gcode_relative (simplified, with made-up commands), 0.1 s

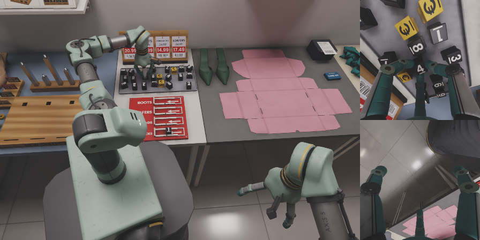R 412 -184 255, 0 0 -100, 0 100 0, 142, tips 0 -82 147, 71 41 147, -71 41 147. L 284 645 34, 0 0 -100, -24 -97 0, 26, tips 0 20 146, 20 -11 146, -18 -9 147. Base. Camera 76 -242 915, 25 50 -83, 92 -39 4

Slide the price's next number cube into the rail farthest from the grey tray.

T2 G91 G1 X0.0 Y0.1 Z12.9 A0.0 B0.0 C0.0 S11.2
